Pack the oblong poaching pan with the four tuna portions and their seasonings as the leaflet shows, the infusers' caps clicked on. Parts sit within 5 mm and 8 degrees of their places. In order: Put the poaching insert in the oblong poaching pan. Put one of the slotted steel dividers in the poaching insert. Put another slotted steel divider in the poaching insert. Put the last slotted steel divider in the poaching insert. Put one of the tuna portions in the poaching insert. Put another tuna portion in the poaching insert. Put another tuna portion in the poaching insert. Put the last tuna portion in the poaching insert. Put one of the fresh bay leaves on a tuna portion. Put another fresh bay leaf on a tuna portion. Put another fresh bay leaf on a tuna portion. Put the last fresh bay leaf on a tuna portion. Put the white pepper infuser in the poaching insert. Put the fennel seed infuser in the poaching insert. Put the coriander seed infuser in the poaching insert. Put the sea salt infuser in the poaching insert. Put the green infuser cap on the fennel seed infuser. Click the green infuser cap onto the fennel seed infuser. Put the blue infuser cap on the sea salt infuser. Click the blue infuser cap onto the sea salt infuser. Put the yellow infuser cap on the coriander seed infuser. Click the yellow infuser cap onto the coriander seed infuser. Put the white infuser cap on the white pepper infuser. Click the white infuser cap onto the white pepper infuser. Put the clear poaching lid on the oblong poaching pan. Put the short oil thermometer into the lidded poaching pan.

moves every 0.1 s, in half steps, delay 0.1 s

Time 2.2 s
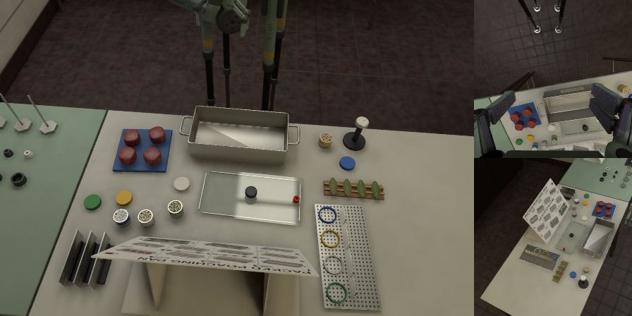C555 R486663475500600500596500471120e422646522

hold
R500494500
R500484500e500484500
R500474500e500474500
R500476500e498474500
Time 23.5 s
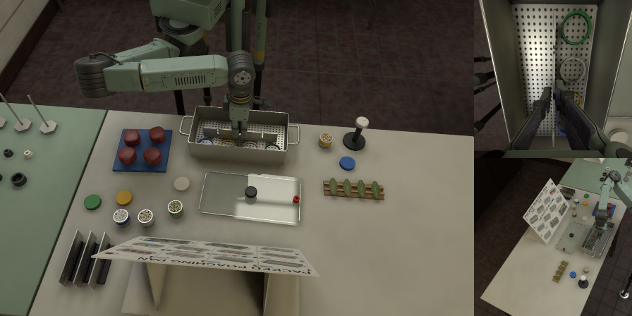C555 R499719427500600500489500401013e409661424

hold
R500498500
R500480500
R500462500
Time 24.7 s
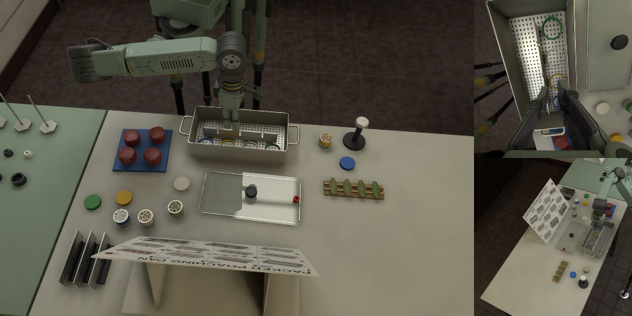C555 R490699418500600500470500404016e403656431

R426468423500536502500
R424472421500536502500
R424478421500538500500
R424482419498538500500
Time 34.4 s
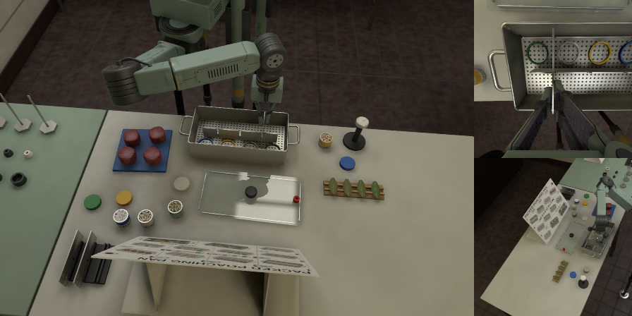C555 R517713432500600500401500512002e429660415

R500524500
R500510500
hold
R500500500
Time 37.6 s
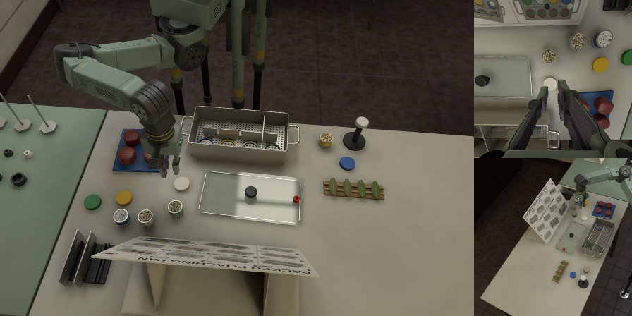C555 R449698376500600501401500511017e391664438

R415510426
R415512426
R417514426498498500500
R412520424
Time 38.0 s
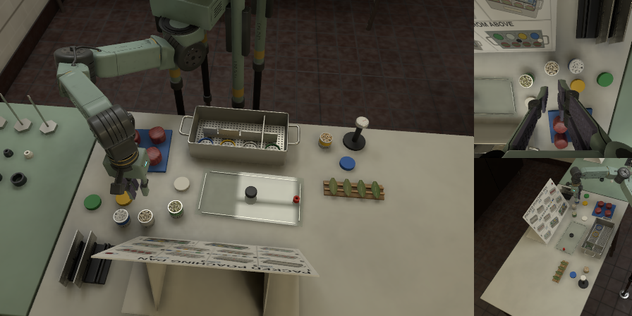C555 R431700361501600501401500510017e391666436

R412522424
R419522428
R423522431
R429524437
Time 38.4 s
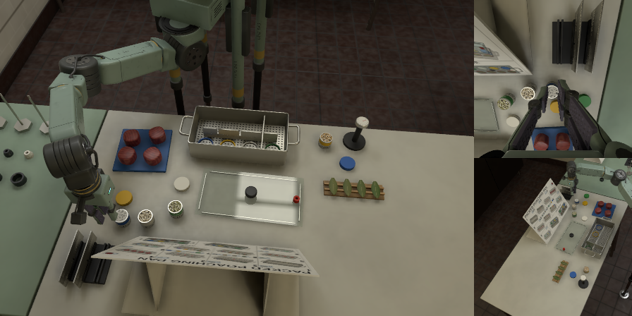C555 R414705346501600501401501510017e396669430

R442524448
R457522459
R474518472
R487514483
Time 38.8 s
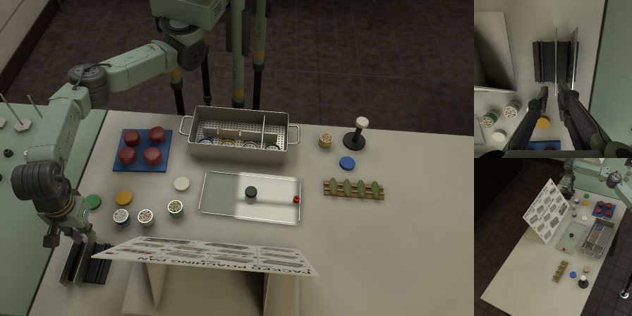C555 R404709338501600501401501510017e401672425

R497508492
hold
hold
hold
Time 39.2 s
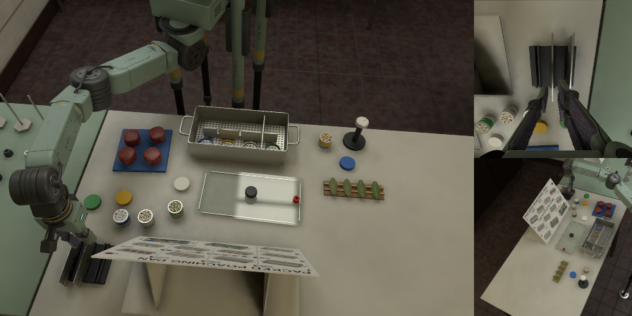C555 R403710337500600500400500510017e402672424

hold
R502514498
R504528496
R502538496
R500534498
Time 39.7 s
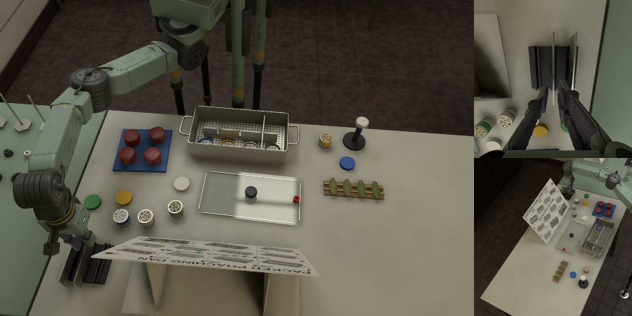C555 R404715336500600500400500510017e401674424

R500526500
R500516500
R500510500
hold
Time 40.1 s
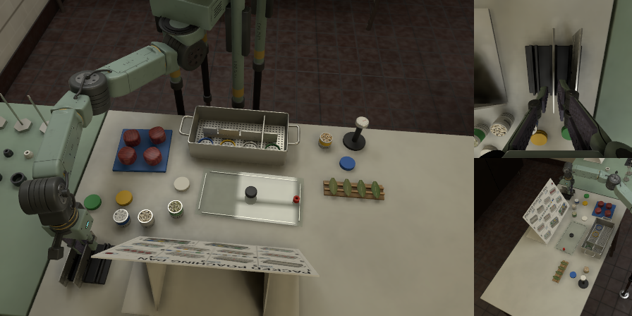C555 R404719336500600500400500510017e400676424

R500500500
R500498500500500500483
hold
hold
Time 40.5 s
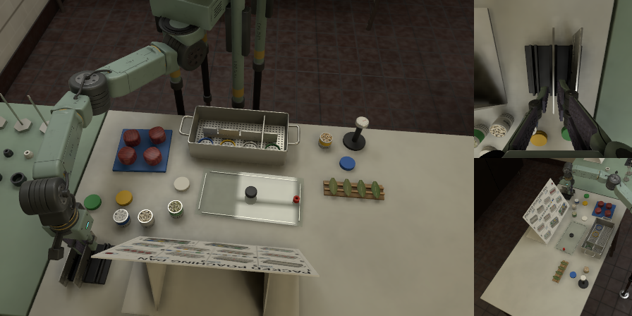C555 R404719336500600500400500510010e400676424

hold
hold
hold
hold
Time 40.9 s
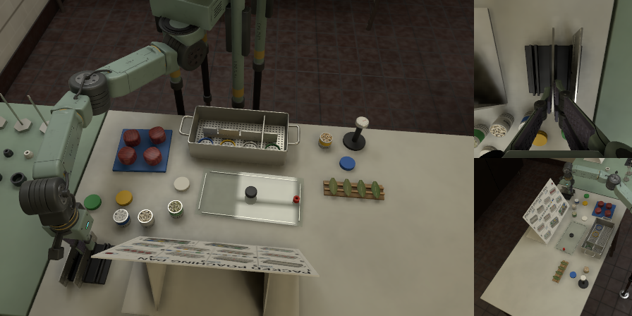C555 R404719336500600500400500510003e400676424

hold
R500482500
R502460500
R506438506
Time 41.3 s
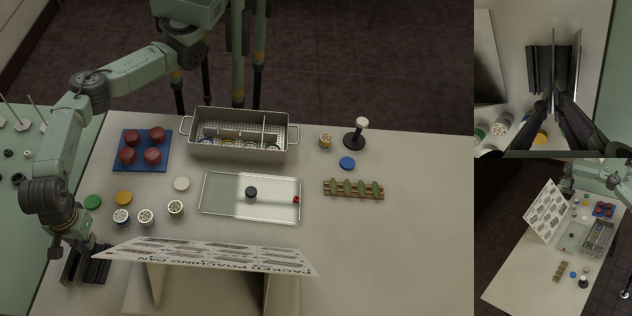C555 R404715336500600500401500510002e401675424

R513430513
R528426530
R546428549
R561438564
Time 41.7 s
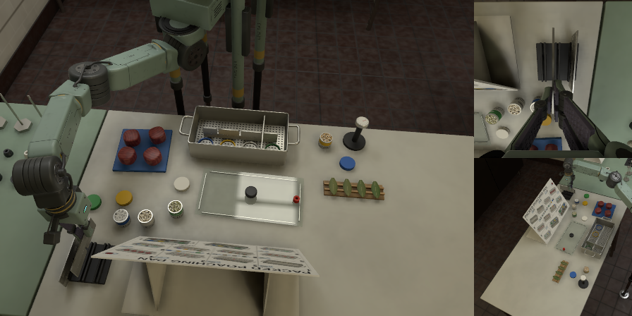C555 R409701342500600500400500510002e400667428

R569446571
R575458575
R576464577e474486532
R576468579
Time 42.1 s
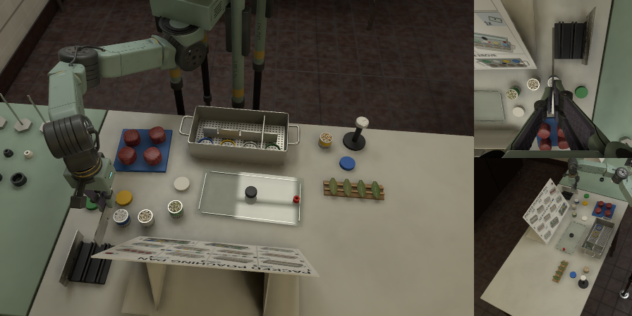C555 R424692356500600499400500510002e394662436

R576472579
R578476581
R578480581
R578486581
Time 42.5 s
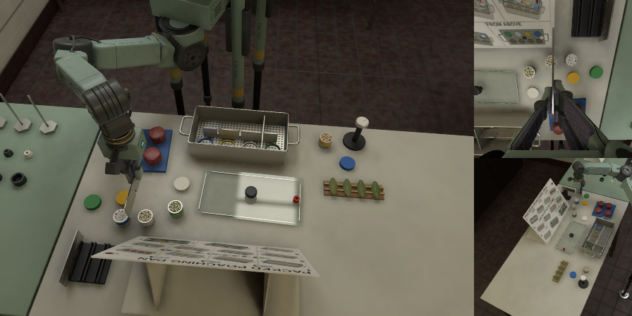C555 R439687373500600499400500510002e391659441

R580488581
R580492581
R580494581
R578498579e508484501
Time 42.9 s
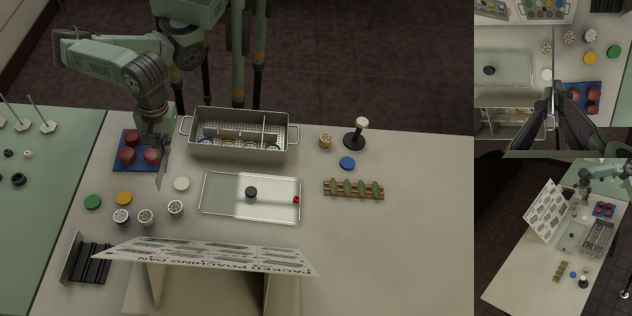C555 R456685389500600500400500510002e391654444

R580502581e512484497
R580508581e516482497
R580510581e522478496
R578514579e525494478
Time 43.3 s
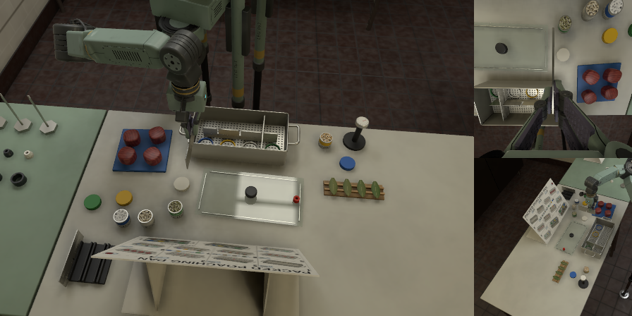C555 R471686405500600500401500510002e394650444

R580520581e529506462
R576526577502502500500e535516449
R575528575e542516447
R571528571e545512453
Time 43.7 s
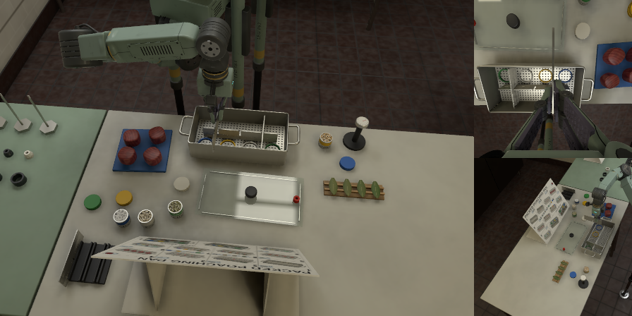C555 R487691421499600500401499511002e401652435

R563528562500500498500e547516453
R550526551e539512461
R539524539e532504474
R524520524e521504484
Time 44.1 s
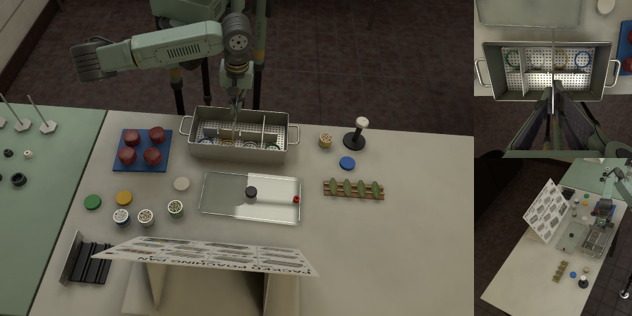C555 R498696432500600500401500511002e410653427

R513514513e513514483
R506508504
R502502500
hold
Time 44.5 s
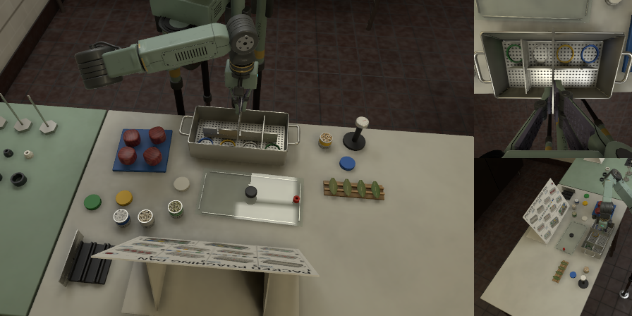C555 R500698434500600500401500511002e412655425

hold
hold
R500516500
R502534502500502500500
R502552502
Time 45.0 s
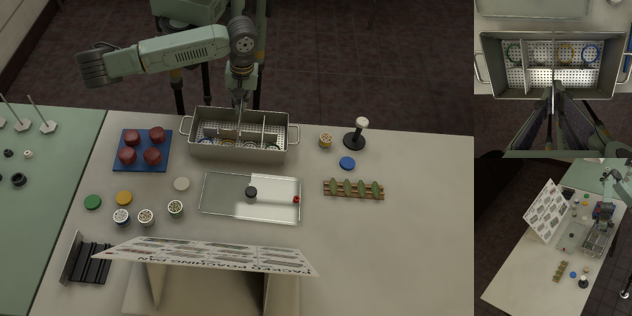C555 R500702434500600500401500511002e412656425

R502558500
R500560500e495528488
R500554500
R500540500
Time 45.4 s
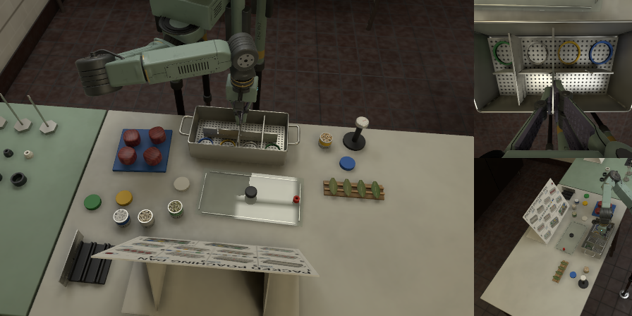C555 R500714434500600500401500512002e411661423

R500524500
R500512500
hold
R500500500
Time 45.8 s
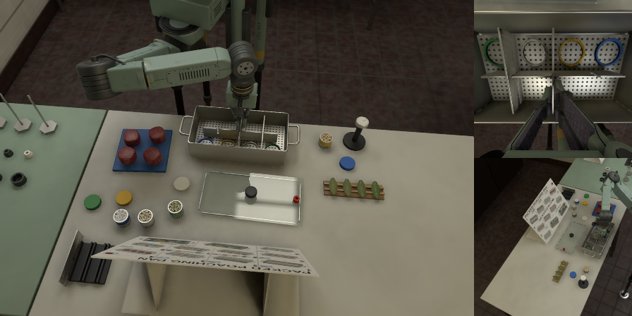C555 R500717434500600500401500512002e411662422

hold
R500500500500500500510
R500500500500500500508
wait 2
R500496500
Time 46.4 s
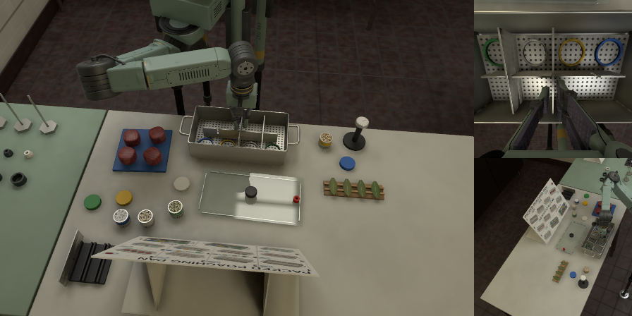C555 R500717434500600500401500512014e411662422

R500480500
R500460500
R500450500
R498452498
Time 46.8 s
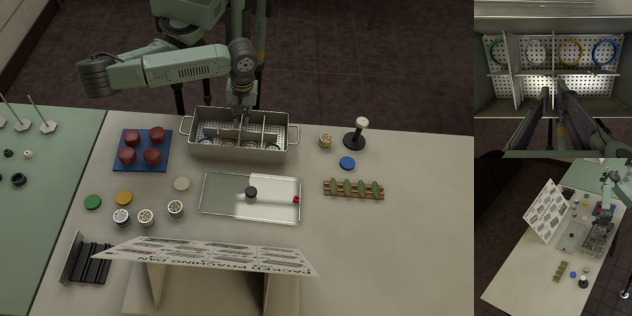C555 R500712434500600500401500512014e411659424

R485460487
R468468472500500500503
R446474452500500500503e453526517
R431478437e443536522
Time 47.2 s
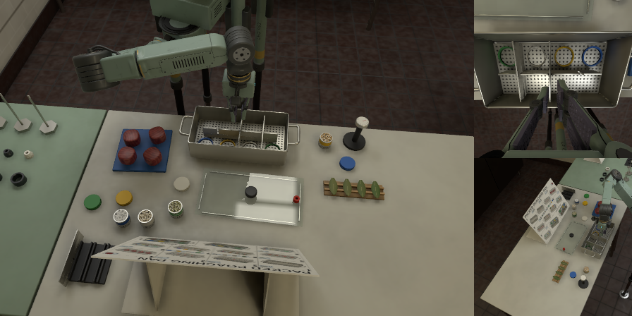C555 R496704430500600500401500512016e405660427

R421480425e440538528
R412482420e439516544
R412484420e446500552
R412486420e453498549
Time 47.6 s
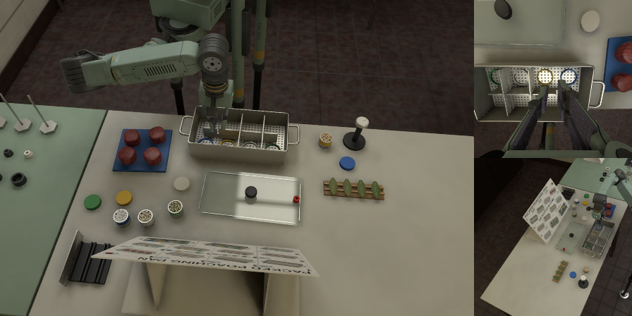C555 R479700415501600501401501512017e393664435

R412490420e461490549
R412494420e469492540
R410496418498498502500e476496532
R412500420e482492529
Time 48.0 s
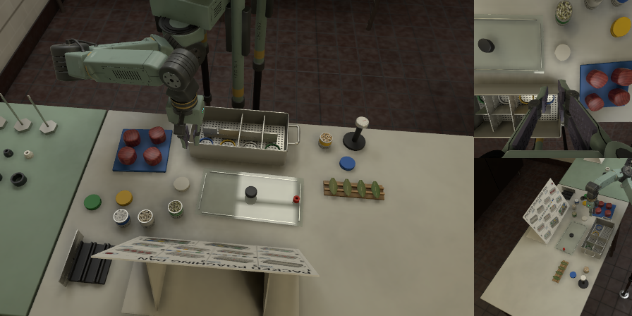C555 R461698399501600501401500512017e386664443

R410502418e488490523
R412502418
R412504418
R414506418
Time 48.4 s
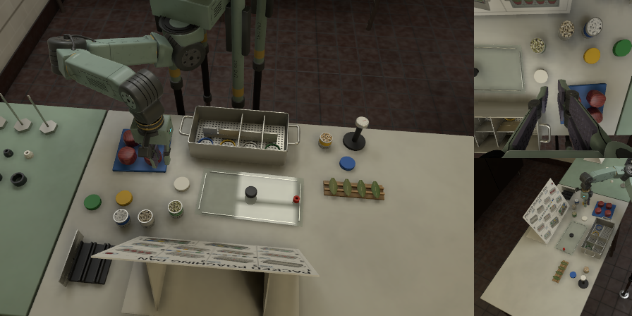C555 R443698383500600501401500511017e384664445

R412510418
R412512418
R412516418
R414518418
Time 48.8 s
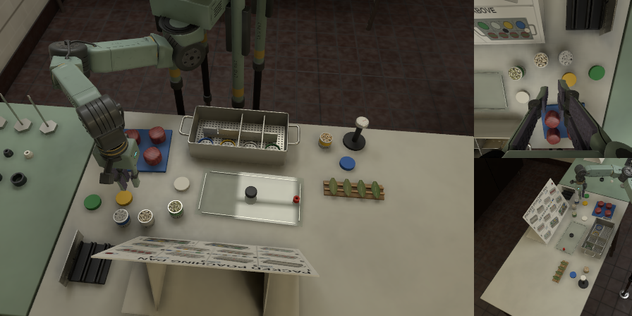C555 R425700366501600501401500511017e386667442

R414520418
R416522418
R420526423
R427526429
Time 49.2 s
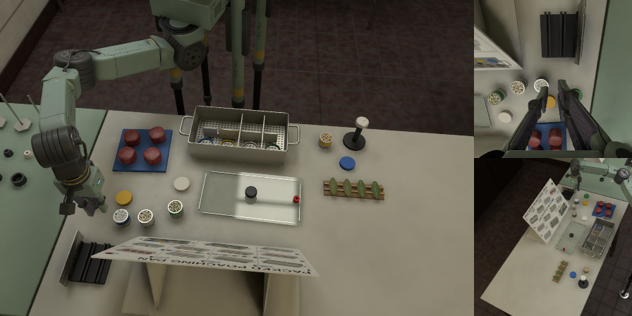C555 R407704350501600501401501511017e392669434

R442524442498498502500
R455522453
R472520470
R487516481
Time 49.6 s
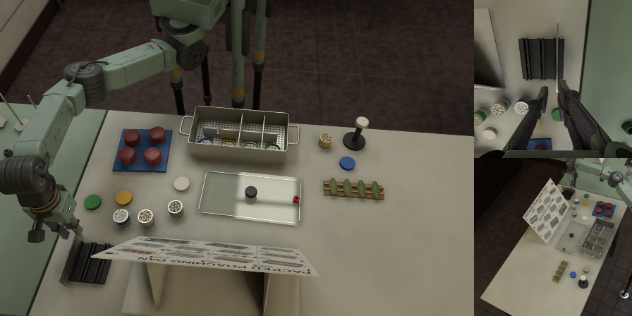C555 R395709340501600501401501510017e400672426

R495508490
hold
hold
R502500500
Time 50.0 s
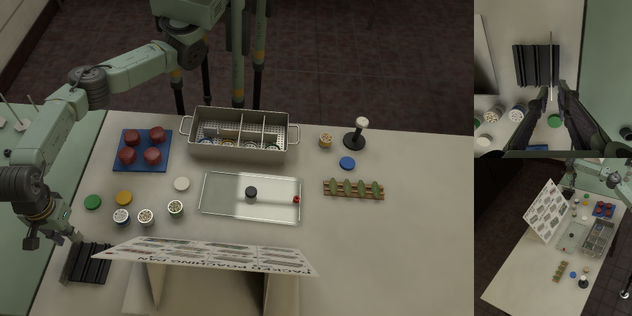C555 R394710338500600500400500510017e400672425

hold
hold
hold
R502514496
R503528492
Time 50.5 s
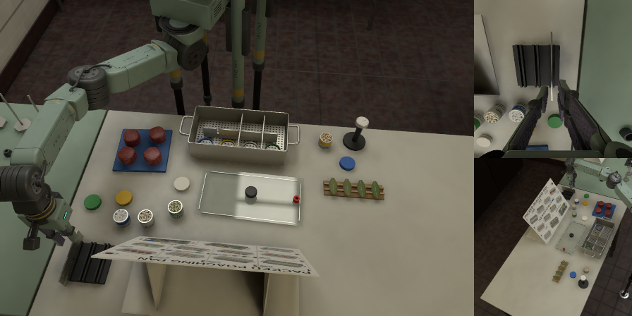C555 R394710338500600500400500510017e400672425

R504538494
R502536496
R500526500
R500516500
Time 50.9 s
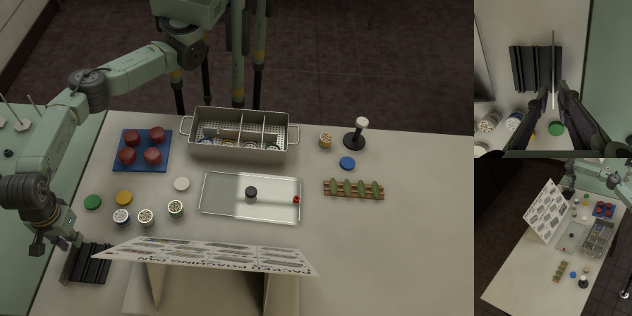C555 R395717337500600500400500510017e399676425

hold
R500502500
R500500500500498500483
hold
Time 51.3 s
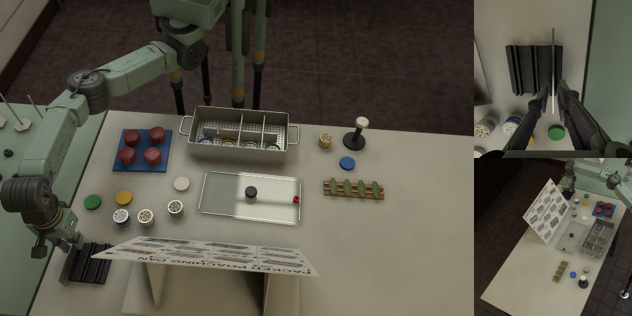C555 R395719337500600500400500510017e399676425

R500500500500500500500
hold
hold
hold
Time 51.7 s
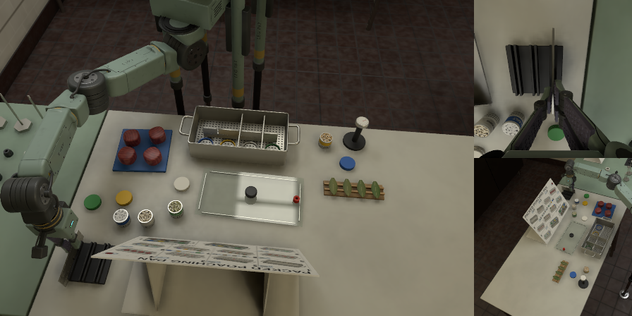C555 R395719337500600500400500509003e399676425

hold
hold
R500480500
R500460500
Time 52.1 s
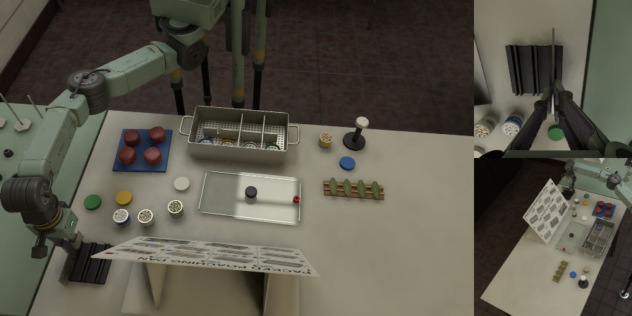C555 R395719337500600500400500509002e399676425

R502438504500502500500
R503428512500504500500
R508422530500508500500
R512424549500510500500
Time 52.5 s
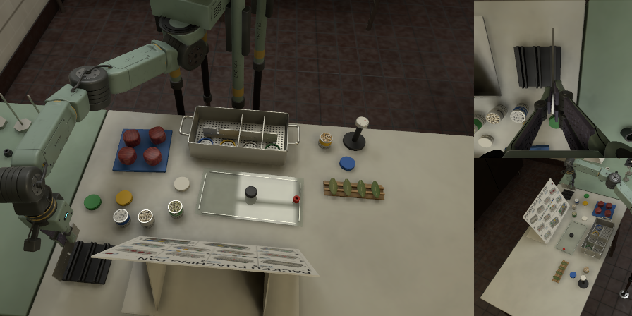C555 R395706339500600500401500511002e401669426

R515440575500510500500
R519456593500510498500
R522474607500510498500e424492586
R524484611502510498500e432502587
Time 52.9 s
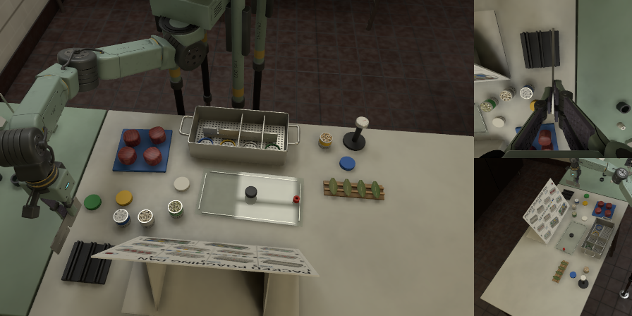C555 R398695354499600499402499519002e387664442

R526492608502510498500e446488590
R526494610502510498500e455474597
R524496613502508498500e463474597
R524496611502508498500e466486591
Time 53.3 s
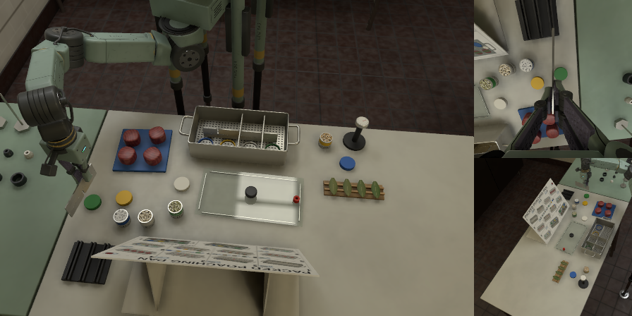C555 R404693377499600499403499525002e377661461

R524498609502510498500
R526498610502510498500
R524498611502508498500
R524498607502508498500
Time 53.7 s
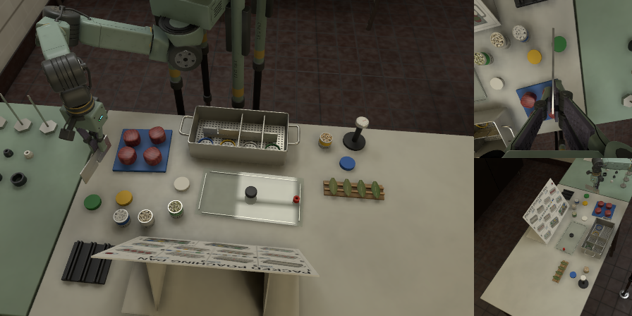C555 R409692399499600499405500531002e372660480

R523498601502508500500
R520498591502508500500
R517498573502506498500
R512500557502506498500
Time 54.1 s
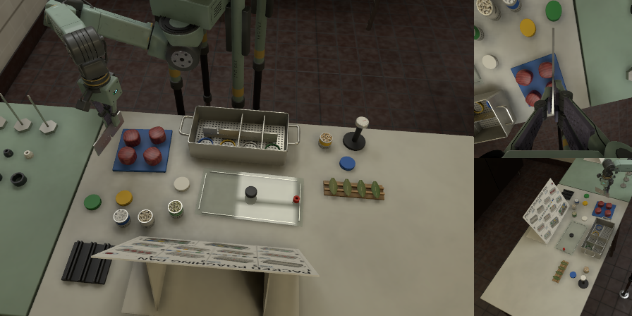C555 R413692419499600499407499536002e371660495

R509500541
R506500524
R503500510
hold
